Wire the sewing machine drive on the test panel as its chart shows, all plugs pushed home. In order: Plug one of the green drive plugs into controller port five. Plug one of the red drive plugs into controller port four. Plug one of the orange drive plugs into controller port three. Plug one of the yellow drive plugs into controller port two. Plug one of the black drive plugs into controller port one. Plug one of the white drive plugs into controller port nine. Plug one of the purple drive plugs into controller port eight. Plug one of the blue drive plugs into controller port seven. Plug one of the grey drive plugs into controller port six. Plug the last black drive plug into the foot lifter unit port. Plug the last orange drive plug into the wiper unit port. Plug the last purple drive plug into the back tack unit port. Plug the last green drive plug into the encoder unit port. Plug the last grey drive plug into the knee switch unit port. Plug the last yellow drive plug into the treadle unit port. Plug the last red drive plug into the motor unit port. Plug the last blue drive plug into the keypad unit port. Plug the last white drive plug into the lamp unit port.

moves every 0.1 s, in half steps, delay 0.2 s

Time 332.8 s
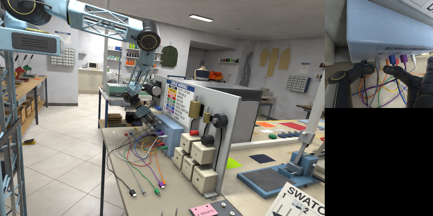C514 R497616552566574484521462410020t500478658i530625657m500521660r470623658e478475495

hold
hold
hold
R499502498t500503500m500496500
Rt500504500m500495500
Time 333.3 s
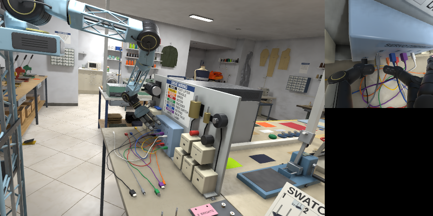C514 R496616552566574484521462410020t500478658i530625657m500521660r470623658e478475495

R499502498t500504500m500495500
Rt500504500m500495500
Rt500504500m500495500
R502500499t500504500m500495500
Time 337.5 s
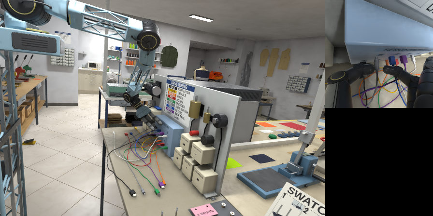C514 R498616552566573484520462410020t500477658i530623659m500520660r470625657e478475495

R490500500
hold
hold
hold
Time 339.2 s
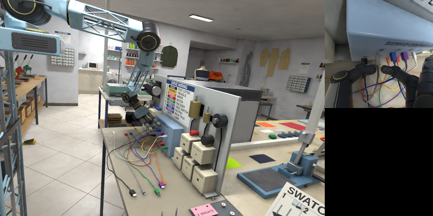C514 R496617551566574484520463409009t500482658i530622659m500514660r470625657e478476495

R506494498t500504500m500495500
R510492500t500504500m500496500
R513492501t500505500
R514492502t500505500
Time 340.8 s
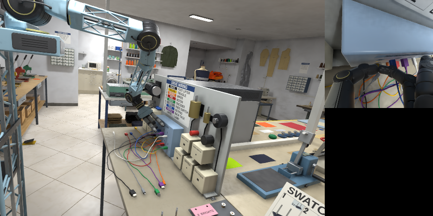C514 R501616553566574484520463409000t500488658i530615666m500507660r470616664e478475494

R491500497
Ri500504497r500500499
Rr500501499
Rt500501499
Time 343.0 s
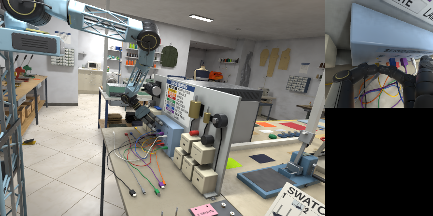C514 R499615553571570490522464410000t500487658i530614666m500507660r470613667e478475495

R493500500502498496500
R492500499503498493500
R494500499503498491500
R496500501503498491500
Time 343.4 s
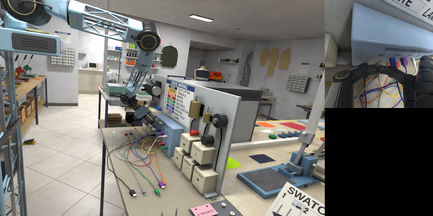C514 R498615553572568491522464409000t500487658i530614666m500507660r470613667e478475496

R497500502501498492500t500501499
R501500502501498494500
R507500503
R509500503
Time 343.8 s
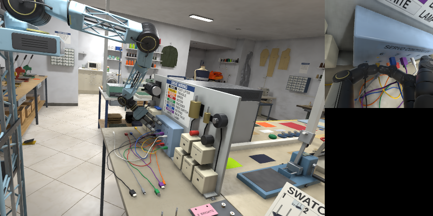C514 R497615553576564493522464409000t500487658i530614666m500507660r470613667e477477497

R509500503
hold
hold
hold
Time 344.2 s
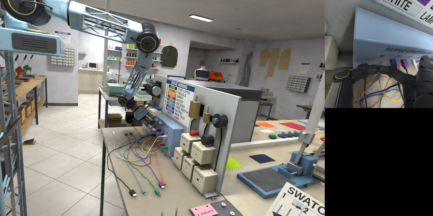C514 R499615554577564493522464409000t500487657i530614666m500507660r470613667e477477498

R496500498500502500500
R492500496500506500500
R491502497500508500500
R493502497500510500500
R493502497500510500500
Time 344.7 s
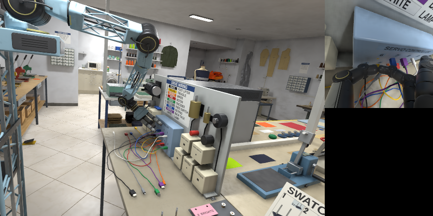C514 R498615553577564492519464409000t500487657i530614666m500507660r470613667e477478498

R495502496500508500500
R499502498500506500500
R504502502
R508500504
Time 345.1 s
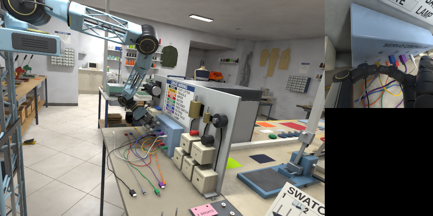C514 R497615552576564487514464408000t500487657i530614666m500507660r470613667e476479499

R508500504
hold
hold
hold
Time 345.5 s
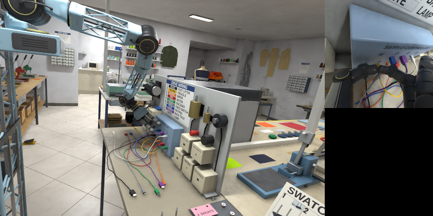C514 R498616553576564486513464407000t500487657i530614666m500507660r470613667e476480499

Rt500500499i500504497m500500499r500505496
Rt500496500i500505496m500506500
Rt500491501i500509492m500512500r500505496
Rt500490501i500508493m500514501r500511490
Ri500505496
Rt500496500i500505496m500505500
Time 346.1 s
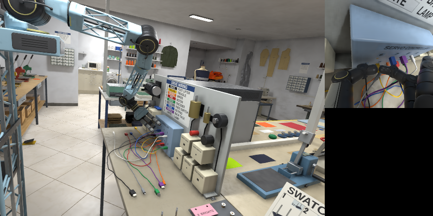C514 R498616553576564486513464407005t500484657i530618663m500512660r470615665e476480499

Ri500504496r500506494
Rr500503497
Rt500501500m500499500
Rt500501500i500504496r500503497
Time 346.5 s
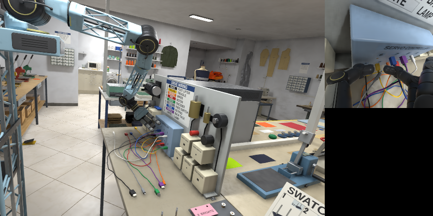C514 R498616553576564486513464407021t500477658i530622659m500521660r470619662e476480499

Ri500503497r500507494
hold
R496492501
R487480502i500503497
R475466513
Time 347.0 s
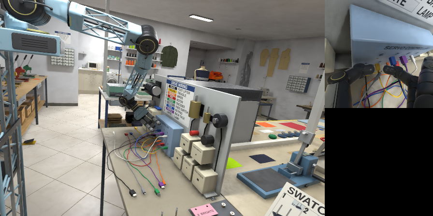C514 R498616553576564486513464407020t500477658i530620661m500520660r470621660e476480499

R459458529i500503497e495482518
R446456542501504502500i500503497e493486522
R433458547503510505500
R434470531510518510500i500506495
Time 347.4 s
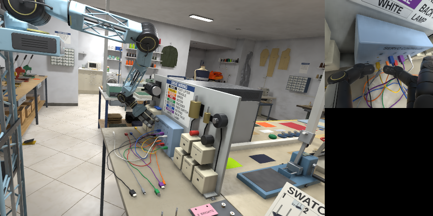C514 R494610556576564487513465407020t500477658i530619662m500520660r470624657e476476500

R446496506513526515500
R461534483515530519500
R468572476517528517500
R472590481517524515500
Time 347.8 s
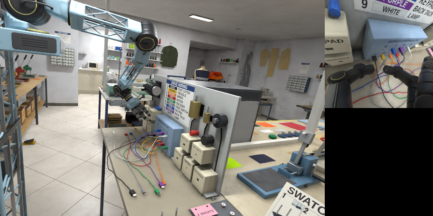C514 R481604562570569483505471404020t500477658i530621660m500520660r470624657e475476502

R476590483514520512500e497576471
R482572488511514509500
R488552489507510507500
R494530495
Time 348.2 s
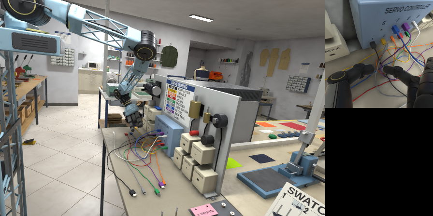C514 R475620558559578479490481402020t500477658i530624657m500520660r470624657e475489496

R496512498501502502500
hold
hold
hold
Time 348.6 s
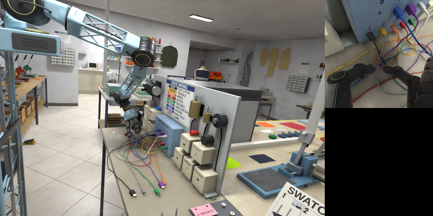C514 R473628557555581479486484402020t500477658i530624657m500520660r470624657e475495495

R502514499
R500528497
R500538497
R500536497
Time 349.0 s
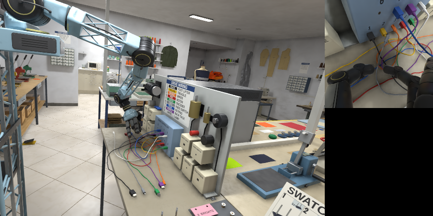C514 R473628557555581479486484402020t500477658i530624657m500520660r470624657e475495494

R500532497
R499526498
R500516500
hold
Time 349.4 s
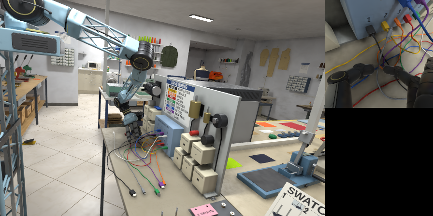C514 R473636556555581479486484402020t500477658i530624657m500520660r470624657e473500496

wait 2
Rt500503500m500497500
Rt500505500m500495500
Rm500495500
Rt500504500m500495500
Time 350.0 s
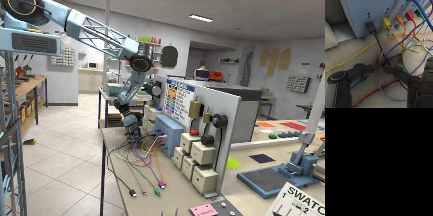C514 R473638556555581479486484402019t500478658i530624657m500520660r470624657e472502496

Rt500503500m500495500
Rt500503500m500495500
Rt500504500m500495500
Rt500504500m500495500
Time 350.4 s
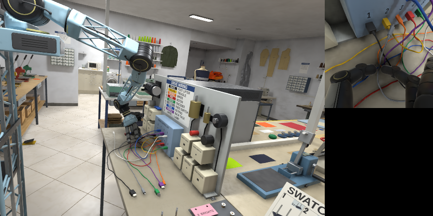C514 R473638556555581479486484402008t500482658i530624657m500514660r470624657e472502496

Rt500504500m500495500
Rt500504500m500495500
Rt500505500m500495500
Rm500495499
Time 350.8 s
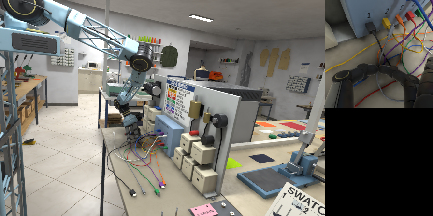C514 R473638556555581479486484402000t500486658i530624657m500508660r470624657e472502496

Rt500506499m500495499
R499498498t500505496m500492495
Rt500512492i500497503m500481487r500497503
Rt500518487i500493506m500471478r500493506
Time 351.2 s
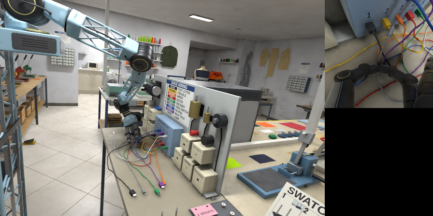C514 R473638556555581479486484402000t500488660i530624657m500507662r470624657e472502496

R500496500t500520485i500491508m500469475r500490508
R497488500500498500500i500492507
R492474499503494500500i500492506m500470476r500492506
R486462498503490500500i500493505r500492505e511476488
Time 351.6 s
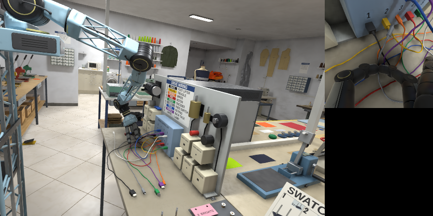C514 R473637556555581479486484402000t500489660i530619662m500507662r470619662e472501496

R482454498502488499500i500495504r500492505
R479448498500486500500i500494504r500492505
R477450499500482500500i500496502r500492505
R476458497501478502500i500499501r500492505
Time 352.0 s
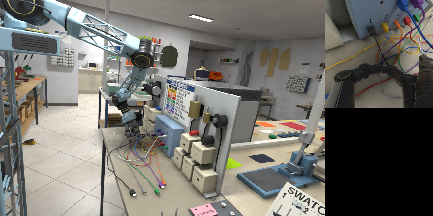C514 R470631556556581483492485401000t500489660i530611668m500507662r470608669e475496494

R475474496501472502500r500495503
R476486497500468500500
R477496499500466500500
R476500500501466502500
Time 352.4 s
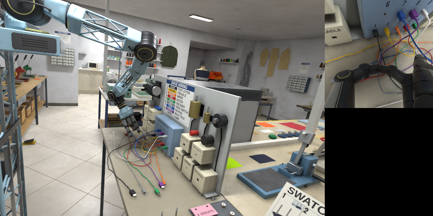C514 R466622555558581493507486401000t500489660i530604673m500507662r470600674e477487492

R477498499500466503500e504484492
R477498499500468503500e504484492
R479500498500468500500
R477500499500466500500
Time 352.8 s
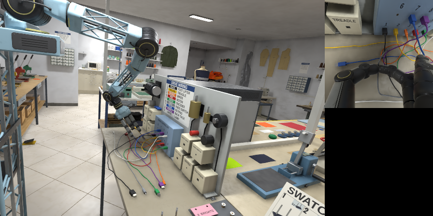C514 R461622556557582507531486406000t500489660i530606672m500507662r470600675e478483492

R479498498501466502500
R480498499500466503500
R479498498500466503500
R478498500500466500500
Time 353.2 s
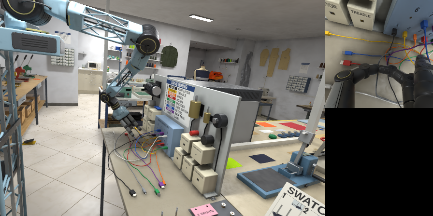C514 R456622556554582519552486416000t500489660i530606671m500507661r470600675e478479492

R480498499500466500500
R477500499500466503500
R480498499500466503500
R480498499498466501500
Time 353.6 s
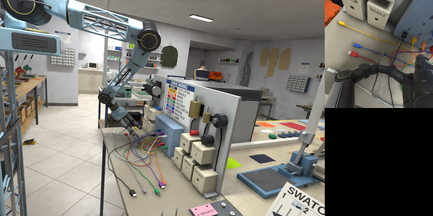C514 R452621556548582531570486430000t500489660i530606671m500507661r470600675e479475492

R481498501500468500500
R483500500501472502500
R487500499501476502500
R489498498498480501500
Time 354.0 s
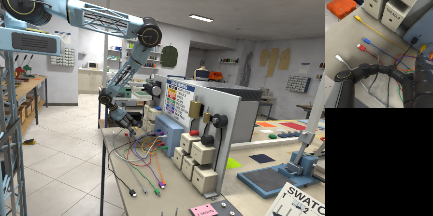C514 R447621556539583541585485449000t500489660i530606671m500507661r470600675e479471492

R490498500498484501500
R493500500500490500500
R496500501501494502500
hold
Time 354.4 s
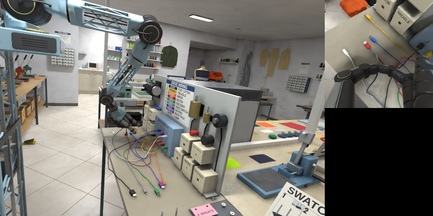C514 R445621556532583545591486462000t500489660i530606671m500507661r470600675e479468492

hold
R500500500
hold
hold
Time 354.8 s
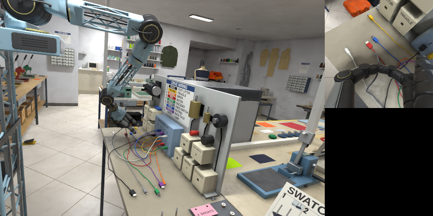C514 R444621556530583547592486464000t500489660i530606671m500507661r470600675e479468491

hold
hold
hold
hold
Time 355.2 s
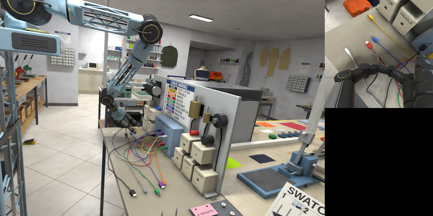C514 R444621556530583547592487464000t500489660i530606671m500507661r470600675e479468491

hold
hold
hold
hold
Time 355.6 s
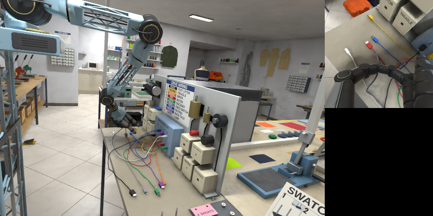C514 R444621556530583547592487464000t500489660i530606671m500507661r470600675e479468491

R500500500499498498500
R500498500500496500500
R500496500500492500500
R499496498500486500500
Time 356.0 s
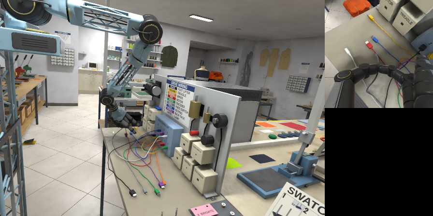C514 R444621556530583547592486465000t500489660i530606671m500507661r470600675e479468491

R497494500500482500500
R499494498500480500500
R499494498500478500500
R498494497500478500500
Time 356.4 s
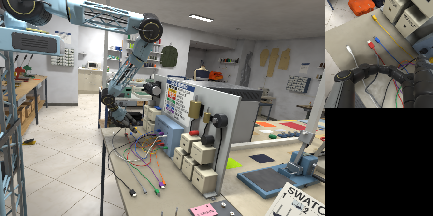C514 R444620556526583549595486472000t500489660i530606671m500507661r470600675e480465491

R499494498501480502500
R497494500501480502500
R499498498500480500500
R499500498500482500500
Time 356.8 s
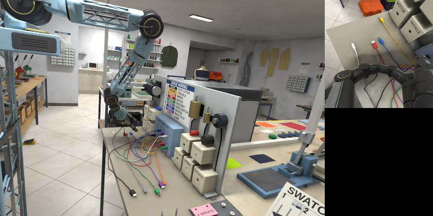C514 R443619556519583552598486487000t500489660i530606671m500507661r470600675e480462489

R500504500500484500500
R500504500501484502500
R499504498501482502500
R498504497500482500500
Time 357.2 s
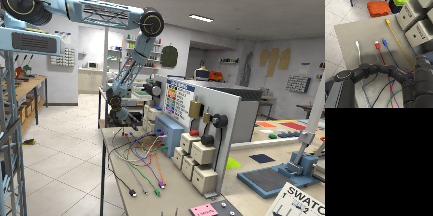C514 R443619556512583554599486499000t500489660i530606671m500507661r470600675e480460487

R499506498500484500500
R499506498500484500500
R500508497500484500500
R501520484500488500500
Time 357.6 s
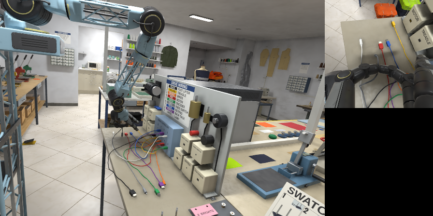C514 R442620555506583556598486511000t500489660i530606671m500507661r470600675e481460485

R503536473498492501500
R506546467
R506548467
R504548468
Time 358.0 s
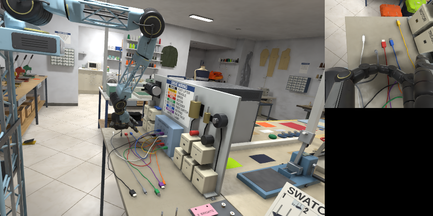C514 R443624553501583555597486520000t500489660i530606671m500507661r470600675e482463482

R507546471
R506542474
R507540475
R503532481
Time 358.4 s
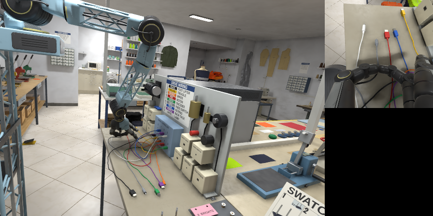C514 R444634546500583555597486521000t500489660i530606671m500507661r470600675e482472475

R504524485
R500512493
hold
Rr500498501
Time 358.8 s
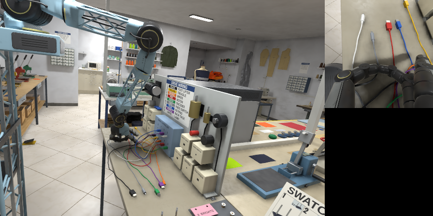C514 R445641543500583555597486521000t500489660i530606671m500507661r470601674e482479471

R500502500501500502500
hold
R500500500
hold
